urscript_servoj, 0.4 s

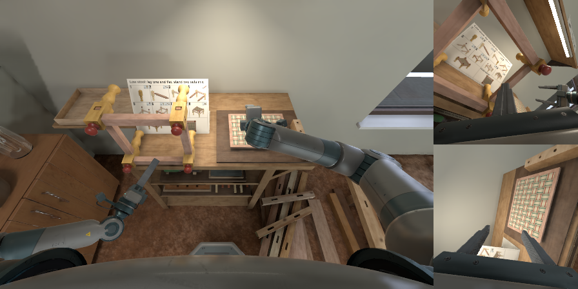R joints 48 33 -70 123 4 -93 -19, 649 -133 255, 80 -5 -59, -59 -5 -80, 90. L joints 9 62 -75 118 -90 -54 2, 472 249 187, 93 -37 3, -24 -53 82, 0. Torso joints 919. Base. Head 0 54. Camera 127 2 794, 58 0 -81, 0 -100 0
servoj([0.8300, 0.5696, -1.2256, 2.1513, 0.0661, -1.6219, -0.3367]) # right
rq_move(77) # right
servoj([0.1654, 1.0771, -1.3072, 2.0645, -1.5623, -0.9506, 0.0378]) # left
rq_move(255) # left
set_torso([0.919])
set_base([0.000, 0.000, 0.0000])
set_head([0.0010, 0.9487])

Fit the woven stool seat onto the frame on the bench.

servoj([0.9839, 0.6983, -1.0490, 1.8585, 0.6885, -1.6373, -0.6227]) # right
servoj([0.2454, 0.7211, -1.2657, 2.1338, -1.1450, -1.0189, -0.3351]) # left
set_base([0.000, 0.000, -0.0002])
